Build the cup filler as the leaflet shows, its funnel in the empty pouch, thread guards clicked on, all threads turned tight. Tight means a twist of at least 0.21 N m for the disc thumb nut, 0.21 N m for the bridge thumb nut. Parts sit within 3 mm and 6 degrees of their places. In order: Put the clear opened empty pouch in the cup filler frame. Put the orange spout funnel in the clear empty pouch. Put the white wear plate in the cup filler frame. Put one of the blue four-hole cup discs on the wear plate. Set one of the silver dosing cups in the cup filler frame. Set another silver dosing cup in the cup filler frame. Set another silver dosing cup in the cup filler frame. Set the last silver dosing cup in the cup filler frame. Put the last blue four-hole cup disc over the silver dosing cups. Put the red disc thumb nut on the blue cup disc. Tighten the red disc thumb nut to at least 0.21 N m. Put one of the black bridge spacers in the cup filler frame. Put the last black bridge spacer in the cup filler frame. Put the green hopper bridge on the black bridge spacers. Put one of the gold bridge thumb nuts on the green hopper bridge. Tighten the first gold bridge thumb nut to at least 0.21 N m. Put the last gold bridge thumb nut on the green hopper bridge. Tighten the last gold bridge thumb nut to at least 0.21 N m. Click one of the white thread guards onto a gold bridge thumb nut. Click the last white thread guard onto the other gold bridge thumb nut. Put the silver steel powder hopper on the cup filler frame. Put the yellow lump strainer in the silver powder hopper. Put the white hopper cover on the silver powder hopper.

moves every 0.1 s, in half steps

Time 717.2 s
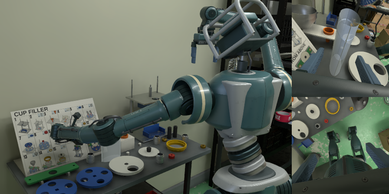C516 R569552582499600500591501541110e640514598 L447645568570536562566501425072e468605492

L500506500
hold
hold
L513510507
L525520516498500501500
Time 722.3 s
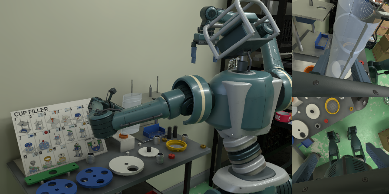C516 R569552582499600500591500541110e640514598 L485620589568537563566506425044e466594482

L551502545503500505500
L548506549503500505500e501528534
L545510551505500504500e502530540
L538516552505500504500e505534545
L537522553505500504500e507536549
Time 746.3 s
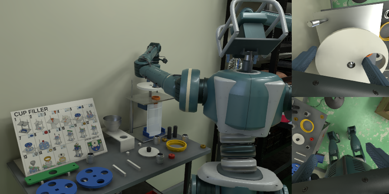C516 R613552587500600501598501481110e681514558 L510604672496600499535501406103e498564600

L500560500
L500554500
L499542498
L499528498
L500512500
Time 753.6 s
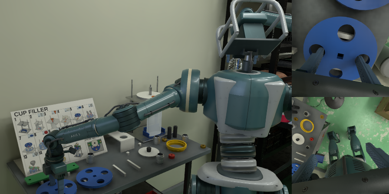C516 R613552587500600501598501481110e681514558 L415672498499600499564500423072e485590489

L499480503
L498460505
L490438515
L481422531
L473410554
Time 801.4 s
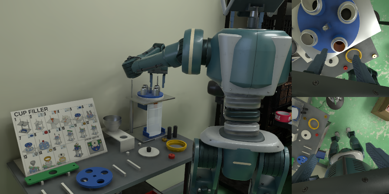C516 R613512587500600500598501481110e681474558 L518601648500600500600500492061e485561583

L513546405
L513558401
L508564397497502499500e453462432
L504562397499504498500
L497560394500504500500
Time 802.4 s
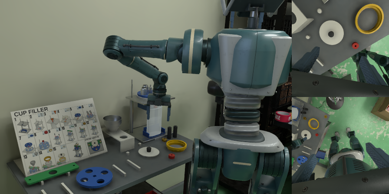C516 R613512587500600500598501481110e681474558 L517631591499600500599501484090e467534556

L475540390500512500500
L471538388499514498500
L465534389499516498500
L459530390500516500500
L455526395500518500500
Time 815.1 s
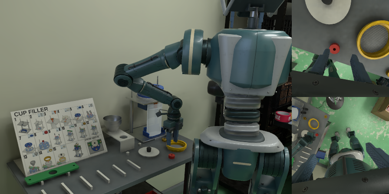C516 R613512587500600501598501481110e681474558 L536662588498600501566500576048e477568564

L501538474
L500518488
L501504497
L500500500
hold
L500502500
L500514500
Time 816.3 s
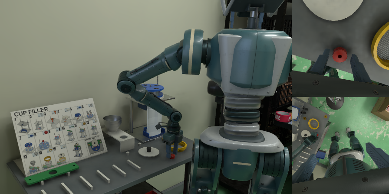C516 R613512587500600501598501481110e681474558 L536676584499600500565500576048e481575564

L500512500
hold
hold
L500500500500500500460
L500500500500500500460
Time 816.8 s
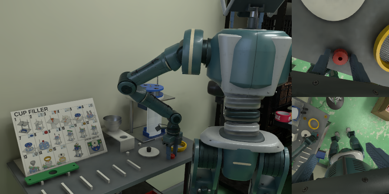C516 R613512587500600501598501481110e681474558 L536677584499600500566500576040e481576564

L500500500500500500460
L500500500500500500465
hold
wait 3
L500480500
L500460504500498500500
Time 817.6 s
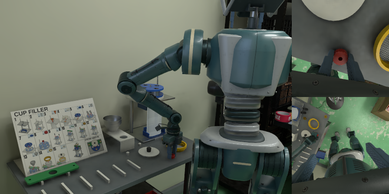C516 R613512587500600501598501481110e681474558 L537676584499600500566500575029e481575564

L497440515500496500500
L494424526500494500500
L491408542500488500500
L488396557500482500500
L483394564498476501500
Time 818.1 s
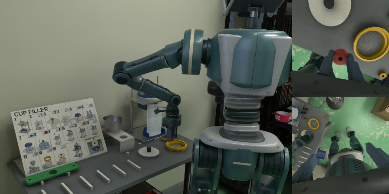C516 R613512587500600501598501481110e681474558 L535653593499600501558500582029e475563565

L480394566498472501500
L478394567500466500500
L477396568500462500500
L473398570500458500500
L470400572500456500500
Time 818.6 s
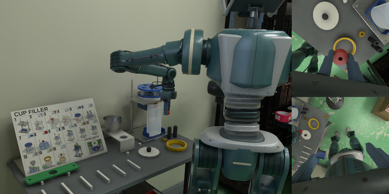C516 R613512587500600501598501481110e681474558 L530627610500600500532500595029e472551566

L466404574500454500500e502476515
L462410579500454500500
L460418587500454500500
L456428594501454502500
L454446602501458502500
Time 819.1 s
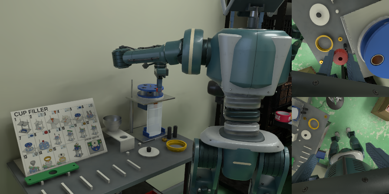C516 R613512587500600501598501481110e681474558 L518600635500600500484500599029e475549573

L456462610501462502500
L463484606501470502500
L470502597503476501500
L479512574503484501500
L488512548
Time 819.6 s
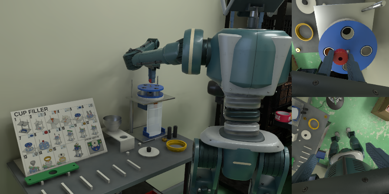C516 R613512587500600501598501481110e681474558 L509595660501600499458501591029e487553589

L493508525502498503500
L496502509
hold
hold
hold
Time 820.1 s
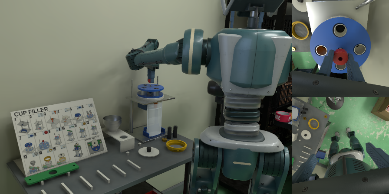C516 R613512587500600501598501481110e681474558 L508596663500600500457500590029e489553592

L500510500
L500520500
L500524500
L500520500
L502512499
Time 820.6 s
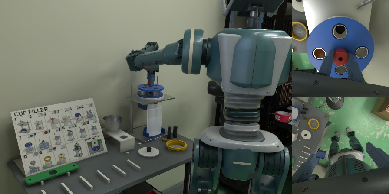C516 R613512587500600500598501481110e681474558 L508601663500600500457500590029e489555591

hold
hold
L502502499500546500500
L502502499500592500500e495490498
L502502499500610500500
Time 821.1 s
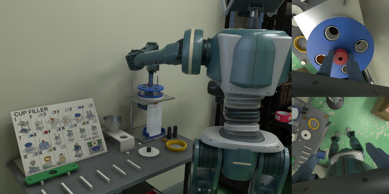C516 R613512587500600501598501481110e681474558 L508601663500600500500500600029e489554591

L502502499500612500500
L502502499500612500500
L502502499500612500500
L502502499500612500500
L502502499500614500500e496492497
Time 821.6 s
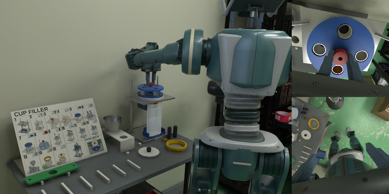C516 R613512587500600501598501481110e681474558 L508601663500600500586500550029e488553591

L502502499500614500500
L502502499500610500500
L503502501500612500500
L503502501500614500500
L503502501500612500500e497490499
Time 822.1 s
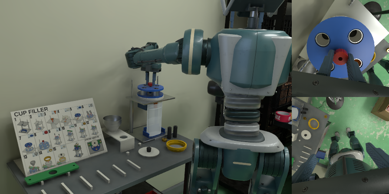C516 R613512586500600501598501481110e681474558 L508601663500600500587500450029e488551591

L502502499500610500500
L502502499500612500500
L502502499500612500500
L502502499500612500500
L502502499500612500500
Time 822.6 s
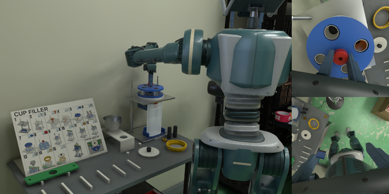C516 R613512587500600501598501481110e681474558 L508601663500600500501500400029e488550591

L502502499500612500500
L502502499500612500500
L502502499500612500500e497490499
L502502499500614500500
L502502499500612500500
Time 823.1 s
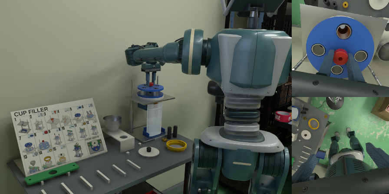C516 R613512587500600501598501481110e681474558 L508601664500600500414500449029e488548591

L502502499500604500513
L502502499500566500500
L500500500502524499500
hold
hold
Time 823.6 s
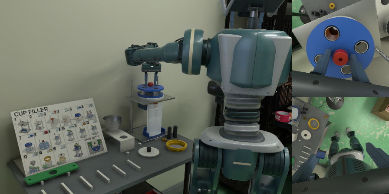C516 R613512587500600501598501481110e681474558 L508601663501600500401501488042e487549591

L500500500
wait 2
L500502500
L500504500498492501500
L500504500498450501500
L501500502500406500500
L500500500500386500500
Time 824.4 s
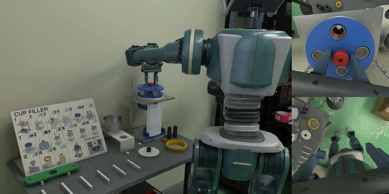C516 R613512587500600501598501481110e681474558 L508602664500600500412500453042e488549591

L500500500500382500500e500498500
L500500500500382500500
L500498500500382500500
L500500500500384500500
L500500500500384500500
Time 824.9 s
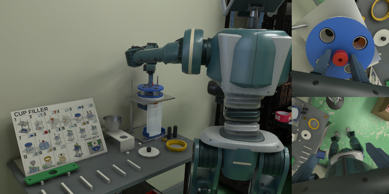C516 R613512587500600501598501481110e681474558 L508602664500600500503500400042e488550591

L500500500500382500500
L500500500500382500500e500500500
L500500500500382500500
L500500500500382500500
L502502499500382500500
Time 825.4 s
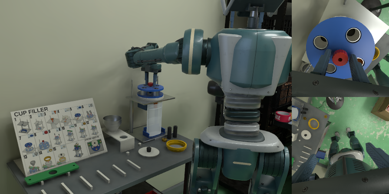C516 R613512587500600501598501481110e681474558 L508602663500600500591500458042e488551591

L500500500500382500500
L500500500500382500500e500500500
L500500500500384500500
L500498500502382499500
L500500500502384499500
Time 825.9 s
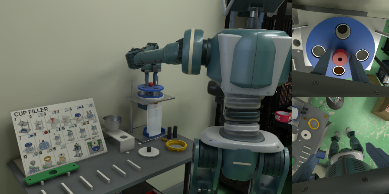C516 R613512587500600501598501481110e681474558 L508602663500600500578500562042e488553591

L500500500500382500500
L500500500499390498477
L500502500500430500500
L498500501500476500500
hold
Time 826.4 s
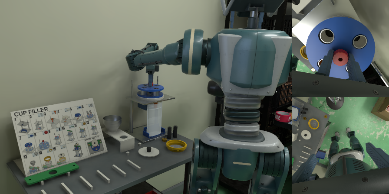C516 R613512587500600501598501481110e681474558 L508602663500600500514500599031e489554591

L500500500500508500500
L500500500500550500500e497488502
L500500500500594500500
L500500500500614500500
L501500502500616500500
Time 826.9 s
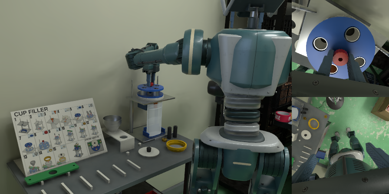C516 R613512587500600501598501481110e681474558 L508602663500600500566500575031e488553591

L501500502500618500500
L501500502500620500500
L501500502500618500500
L501500502500616500500e497490499
L501500502500618500500
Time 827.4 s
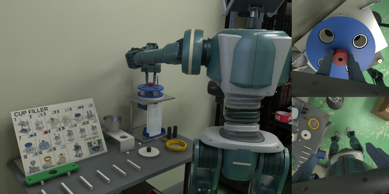C516 R613512586500600501598501481110e681474558 L508602663500600500597500474031e488551591

L501500502500618500500
L503500501500618500500
L503500501500620500500
L503500501500620500500
L503498501500618500500e498488501
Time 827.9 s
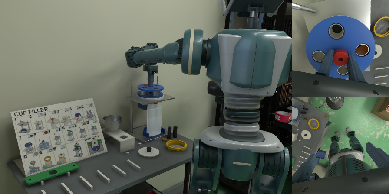C516 R613512587500600501598501481110e681474558 L508602663500600500520500402031e488551591

L503498501500618500500
L503498501500618500500
L503498501500618500500
L502498499500618500500
L502498499500618500500
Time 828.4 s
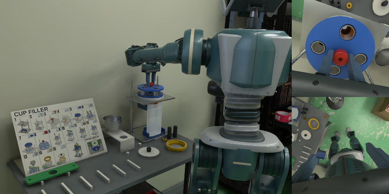C516 R613512587500600501598500481110e681474558 L508602664500600500421500439031e488549591

L502498499500610500511
L502498499500568500500
L502498499500524500500
L500500500500504500500
hold
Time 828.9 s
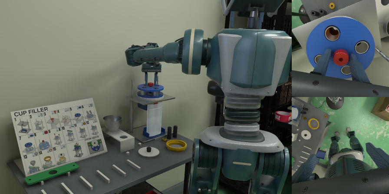C516 R613512587500600501598501481110e681474558 L508602664500600500401500487042e488549591

hold
hold
L500500500500450500500
L500500500500402500500e499498498
L500500500500384500500
L500500500500382500500
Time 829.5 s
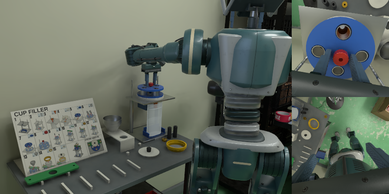C516 R613512587500600501598501481110e681474558 L508602664500600500424500435042e488549591

L500502500500382500500
L500502500500382500500
L500500500500382500500e500500500
L500498500500382500500
L500498500500382500500
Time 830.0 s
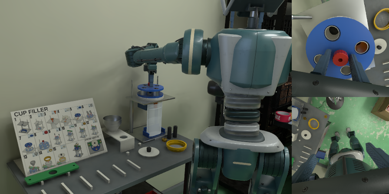C516 R613512587500600500598501481110e681474558 L508602664500600500525500403042e488550591

L500500500500382500500
L500502500500384500500
L500502500500384500500e500500500
L500500500500382500500
L500498500502382499500
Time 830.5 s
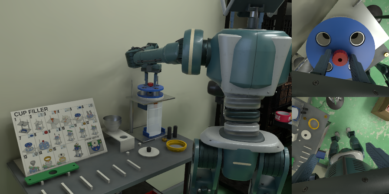C516 R613512587500600501598501481110e681474558 L508602664500600500598500479042e488551591

L502500499500382500500
L500500500500382500500
L500500500499380498500
L500500500502382499500e499502498
L500500500500384500500
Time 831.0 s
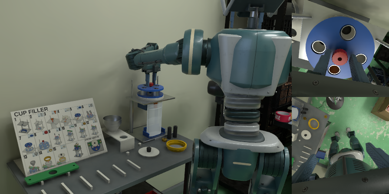C516 R613512587500600501598501481110e681474558 L508602664500600500562500578042e489553591

L500500500500390500477
L500500500500432500500
L500500500500476500500
hold
L500500500500508500500
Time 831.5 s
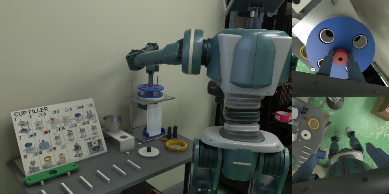C516 R613512586500600501598501481110e681474558 L508602663500600500514500599029e489554591

L500500500500550500500
L500500500500594500500
L500500500500614500500e496488500
L501500502500618500500
L501500502500618500500
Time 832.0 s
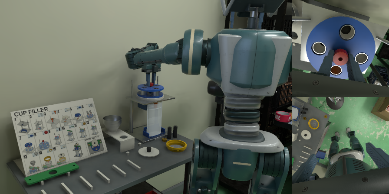C516 R613512586500600501598501481110e681475558 L508602663500600500582500558029e488552591

L501500502500616500500
L501500502500618500500
L501500502500618500500
L501500502500618500500
L501500502500618500500e498490501
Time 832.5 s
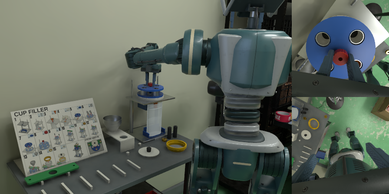C516 R613512586500600501598501481110e681474558 L508602663500600500588500453029e488552591

L503500501500618500500
L503500501500618500500
L503500501500618500500
L503500501500618500500
L503500501500618500500
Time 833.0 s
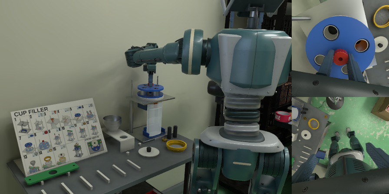C516 R613512587500600501598500481110e681474558 L508602663500600500498500400029e488550591

L504500500500618500500e498490501
L504500500500620500500
L503500498500620500500
L503498498500618500500
L503498498500608500513
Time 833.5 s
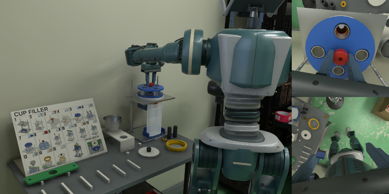C516 R613512587500600500598501481110e681474558 L508602664500600500410500457029e487549591

L503498498500570500500
L502500499500524500500
L498500501500504500500
hold
L500500500
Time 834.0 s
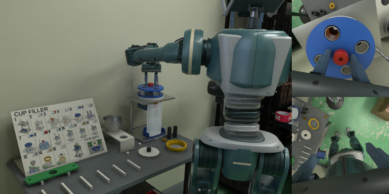C516 R613512587500600501598501481110e681474558 L508602664500600500401500487042e488549591

hold
hold
hold
L500500500500452500500
L500500500500402500500
L500500500500382500500e500498500
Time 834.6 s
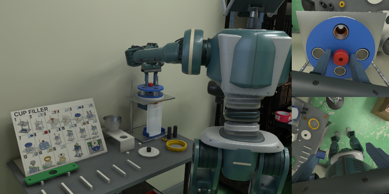C516 R613512587500600501598501481110e681474558 L508602664500600500418500443042e488549591

L500500500500382500500
L500500500500382500500
L500500500500384500500
L499500498500382500500
L500500500500382500500
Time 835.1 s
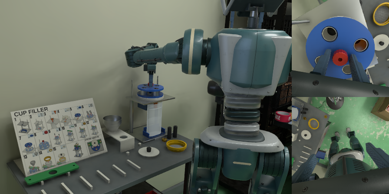C516 R613512587500600501598501481110e681474558 L508602663500600500514500401042e488550591

L500500500500384500500e501500502
L500500500499382498500
L500500500500382500500
L500500500500384500500
L500500500500382500500
